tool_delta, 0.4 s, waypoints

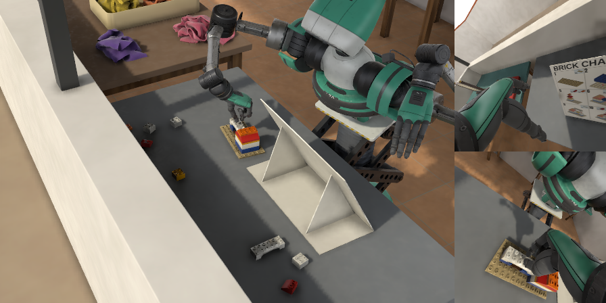R 48 1117 1563, 1 100 0, 94 -1 33, 0, tips 15 38 124, 16 57 125, 6 44 75, -10 40 66, -22 39 59. L 449 852 1107, 0 100 0, 44 0 90, 96, tips 15 12 123, 21 -106 124, 4 -106 125, -13 -107 122, -28 -104 102. Base. Camera 1189, 0 63 78, 100 0 0

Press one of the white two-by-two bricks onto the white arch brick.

R503497487500500503501t500500500i500500500m500500501r500500500l500500500 L500500501 B500500500
